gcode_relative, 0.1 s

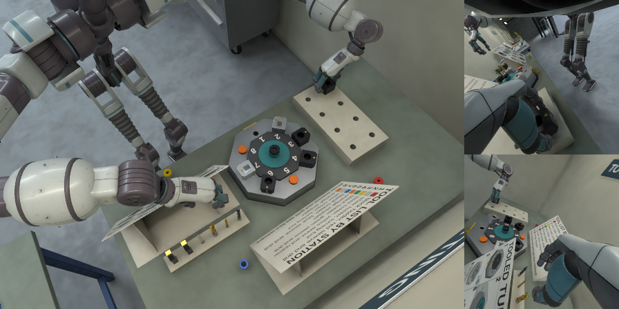R 716 -157 291, 1 0 -100, 64 77 1, 46, tips 21 25 153, 34 91 155, 9 91 155. L 637 571 83, -1 -2 -100, 23 97 -2, 58, tips 21 -19 153, 34 -98 155, 9 -97 155. Base. Camera 1031 -276 1164, -37 28 -89, 71 70 -7

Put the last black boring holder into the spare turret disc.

T2 G91 G1 X0.0 Y0.0 Z0.0 A0.0 B0.0 C0.0 S54.9
T2 M100 (thumb) 0.1 -1.9 0.0
T2 M100 (index) 0.0 2.8 0.0
T2 M100 (middle) 0.0 2.9 0.0
